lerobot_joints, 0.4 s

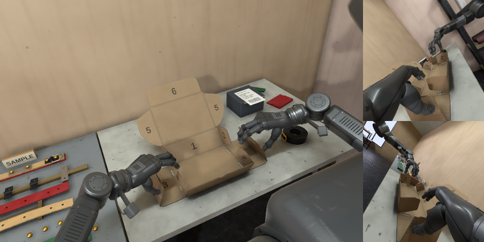R joints 23 33 -12 88 97 -67 -66, 487 -172 78, 19 50 -84, 29 79 54, 77, tips 15 2 125, 23 93 125, 6 94 125, -10 40 66, -21 39 60. L joints 35 48 -45 92 116 -42 -68, 486 136 78, 20 -50 -84, -32 78 -54, 77, tips 15 -2 124, 24 -93 126, 6 -94 125, -10 -40 66, -21 -40 59. Torso joints 310. Base. Camera -41 252 658, 77 -27 -58, -40 -91 -10
{"right_j1.pos": 22.6, "right_j2.pos": 32.5, "right_j3.pos": -12.2, "right_j4.pos": 88.2, "right_j5.pos": 96.7, "right_j6.pos": -67.5, "right_j7.pos": -66.2, "right_grip.pos": 80, "right_thumb_x.pos": 15.0, "right_thumb_y.pos": 1.6, "right_thumb_z.pos": 124.7, "right_index_x.pos": 23.5, "right_index_y.pos": 92.9, "right_index_z.pos": 125.4, "right_middle_x.pos": 6.2, "right_middle_y.pos": 93.6, "right_middle_z.pos": 125.1, "right_ring_x.pos": -9.5, "right_ring_y.pos": 40.4, "right_ring_z.pos": 65.7, "right_little_x.pos": -21.0, "right_little_y.pos": 38.9, "right_little_z.pos": 59.7, "left_j1.pos": 35.2, "left_j2.pos": 47.8, "left_j3.pos": -44.8, "left_j4.pos": 91.8, "left_j5.pos": 116.1, "left_j6.pos": -41.9, "left_j7.pos": -67.8, "left_grip.pos": 80, "left_thumb_x.pos": 14.9, "left_thumb_y.pos": -1.6, "left_thumb_z.pos": 124.4, "left_index_x.pos": 23.9, "left_index_y.pos": -93.1, "left_index_z.pos": 125.5, "left_middle_x.pos": 6.1, "left_middle_y.pos": -93.6, "left_middle_z.pos": 125.0, "left_ring_x.pos": -9.6, "left_ring_y.pos": -39.9, "left_ring_z.pos": 65.9, "left_little_x.pos": -21.2, "left_little_y.pos": -39.6, "left_little_z.pos": 59.1, "t1.pos": 310.2, "forward.pos": 0.0, "left.pos": 0.0, "turn_left.pos": 0.0}

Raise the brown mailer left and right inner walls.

{"right_j1.pos": 15.8, "right_j2.pos": 25.4, "right_j3.pos": -8.4, "right_j4.pos": 88.6, "right_j5.pos": 100.4, "right_j6.pos": -60.6, "right_j7.pos": -74.1, "right_grip.pos": 78, "right_thumb_x.pos": 16.4, "right_thumb_y.pos": 3.8, "right_thumb_z.pos": 124.8, "right_index_x.pos": 23.4, "right_index_y.pos": 93.1, "right_index_z.pos": 125.4, "right_middle_x.pos": 6.2, "right_middle_y.pos": 93.8, "right_middle_z.pos": 125.1, "right_ring_x.pos": -9.6, "right_ring_y.pos": 40.5, "right_ring_z.pos": 65.8, "right_little_x.pos": -20.9, "right_little_y.pos": 39.0, "right_little_z.pos": 59.4, "left_j1.pos": 25.5, "left_j2.pos": 41.4, "left_j3.pos": -38.6, "left_j4.pos": 91.6, "left_j5.pos": 123.3, "left_j6.pos": -35.1, "left_j7.pos": -80.4, "left_grip.pos": 77, "left_thumb_x.pos": 16.1, "left_thumb_y.pos": -4.5, "left_thumb_z.pos": 124.9, "left_index_x.pos": 24.1, "left_index_y.pos": -93.5, "left_index_z.pos": 125.0, "left_middle_x.pos": 6.0, "left_middle_y.pos": -93.0, "left_middle_z.pos": 124.8, "left_ring_x.pos": -9.7, "left_ring_y.pos": -40.0, "left_ring_z.pos": 66.1, "left_little_x.pos": -21.0, "left_little_y.pos": -39.6, "left_little_z.pos": 59.1, "t1.pos": 309.9, "forward.pos": 0.0, "left.pos": 0.0, "turn_left.pos": 0.0}
